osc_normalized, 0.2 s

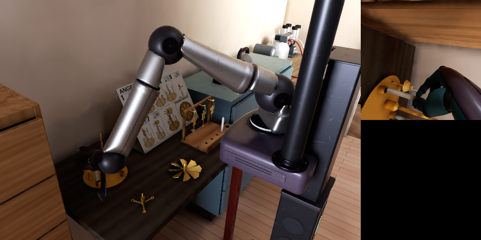R 532 342 111, 48 -64 -61, 81 59 1, 0, tips 17 36 125, 16 56 126, 6 44 67, -10 41 60, -21 40 55. Base. Camera -196 796 740, 53 -69 -49, -79 -62 2

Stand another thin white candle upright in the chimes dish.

[-0.002, 0.001, -0.020, 0.000, 0.000, 0.000, 1.00, 0.000, 0.000, 0.000, 0.000, 0.000, 0.000, 0.000, 0.000, 0.000, 0.000, 0.000, 0.000, 0.000, 0.000, 0.000, 0.000, 0.000, 0.000]
